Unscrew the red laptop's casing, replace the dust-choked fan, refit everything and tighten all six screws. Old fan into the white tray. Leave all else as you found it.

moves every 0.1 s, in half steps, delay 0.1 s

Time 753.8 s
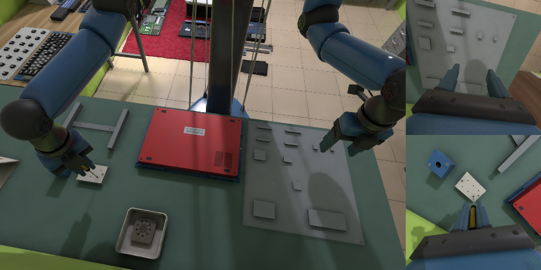C559 R426637302500600500570500571018e453564376 L595626313500600500599499485063e583583391

R505480498
R503488497
hold
hold
hold
R510482502500478500500
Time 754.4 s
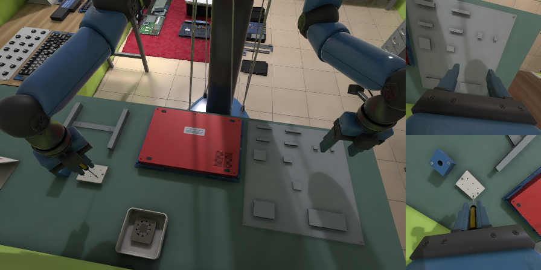C559 R427634302500600500570500571018e454564376 L595626313500600500599499485063e583583391

R522468504500454500500
R539472509500442500500
R554484511500434500500
R564494513500430500500
R568498512500430500500
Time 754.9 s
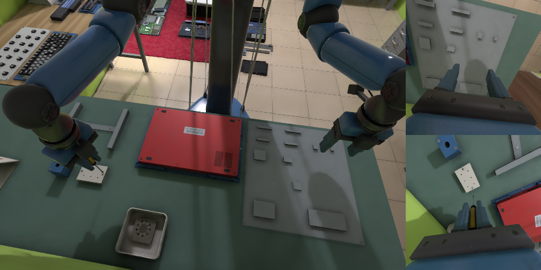C559 R435628303500600500535500594018e458568380 L595626313500600500599499485063e583583391

R568500512500430500500
R568500514500432500500
R569500515501432498500
R568498512501430498500
R568500512500430500500
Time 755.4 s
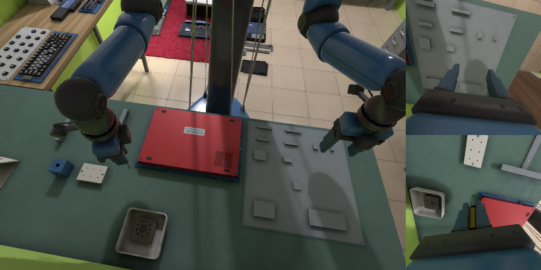C559 R454628307500600500469500595018e466573386 L595626313500600500599499485063e583583391

R569500515500430500500
R569500515501430498500
R568500512501430498500
R568504512500430500500
R566508513500434500500
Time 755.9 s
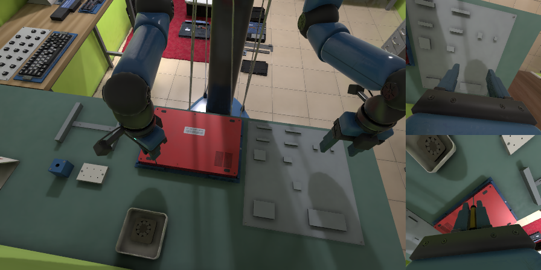C559 R475628311500600500413500549018e475576391 L595626313500600500599499485063e583583391

R554508511500444500500
R540506507501458498500
R522504504499476497500
hold
R500500500500500500500
